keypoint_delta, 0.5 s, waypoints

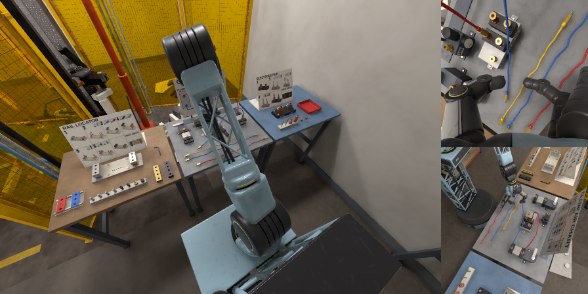R -55 793 808, 4 92 40, 79 21 -58, 32, tips 0 -29 158, 30 125 157, 0 27 160, -30 124 157. Camera 929, 0 77 64, 100 0 0

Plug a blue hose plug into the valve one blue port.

R416529503507528438490510406t500500500i500499500m500500500
